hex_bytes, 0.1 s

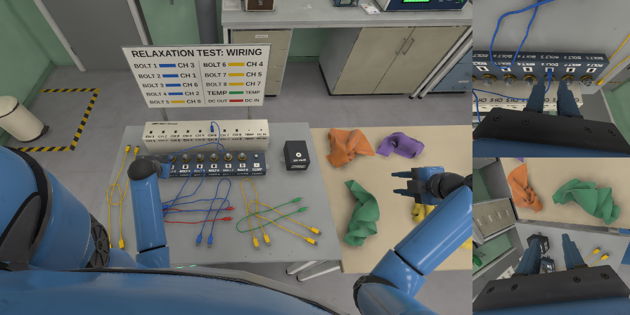R 495 627 309, -9 86 50, 9 51 -86, 40. L -281 766 435, -6 86 51, -99 -11 8, 25. Base. Head 16 58. Camera 1750, 0 84 54, 100 0 0

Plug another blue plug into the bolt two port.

80080080080080080093786B7ED7B97DC93C91D9E4800800800800800
